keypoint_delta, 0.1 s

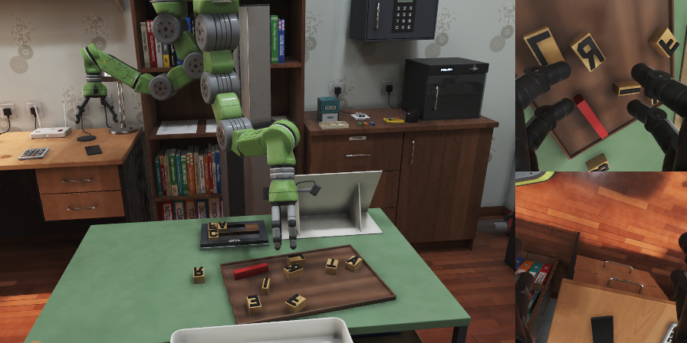R -666 412 1769, -4 99 -12, -91 -9 -40, 126, tips 18 -74 147, 18 74 147, -18 74 147, -18 -74 147. L 55 530 940, 2 91 -41, -8 -41 -91, 50, tips 18 33 147, 18 -33 147, -18 -33 146, -18 33 146. Base. Camera 619, -1 35 94, 100 2 0

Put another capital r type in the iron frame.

R500500500 L501503490494505508536494492t500500500i500500500m500500500r500500500
